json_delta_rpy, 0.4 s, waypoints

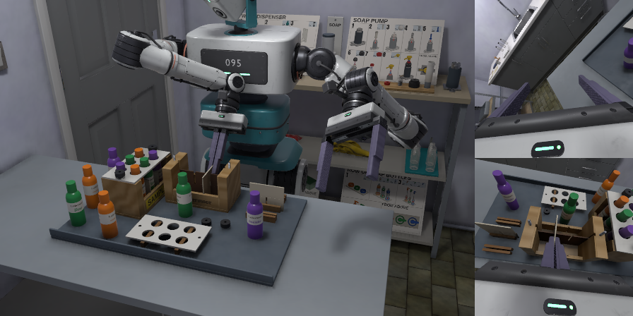R 349 1 929, 65 -2 -76, -2 -100 1, 2. L 526 374 1053, 82 0 -57, -37 -76 -53, 128. Base. Camera 1413 439 1541, -85 -29 -45, -31 95 -2

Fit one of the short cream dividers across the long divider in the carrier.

{"right": {"position": {"x": 0.1, "y": 0.0, "z": -9.9}, "rotation": {"roll": 0.1, "pitch": 0.4, "yaw": -0.2}, "grip": 0.00}, "left": {"position": {"x": -0.2, "y": -0.1, "z": 1.5}, "rotation": {"roll": 0.0, "pitch": -0.1, "yaw": 0.0}}}
